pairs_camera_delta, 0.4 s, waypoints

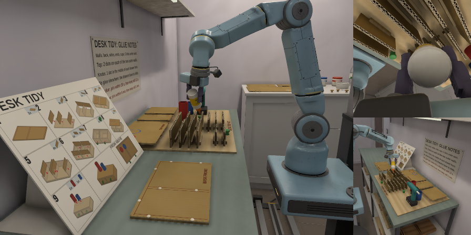R 80 -69 923, -4 91 40, -78 -28 55, 37. Base. Camera 1205, -3 -96 -26

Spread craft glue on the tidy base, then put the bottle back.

position x=+43 y=-8 z=+95 rotation rx=+11.6 ry=-4.1 rz=-8.5 grip=-4 | base forward=+0 left=+0 turn_left=+0.0
